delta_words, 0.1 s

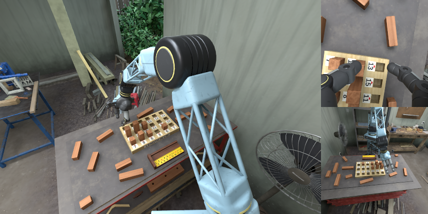R -250 640 627, -29 95 -13, -60 -8 79, 50, tips 0 -38 175, 30 124 157, 0 35 178, -30 123 159. Base. Camera 823, 0 65 76, 100 0 0

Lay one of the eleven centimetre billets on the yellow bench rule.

R left 52 down 3 near 10 tipaway 9 ccw 3 tipright 11 open 1t500499500i500500500m500500500r500502498 B500500500
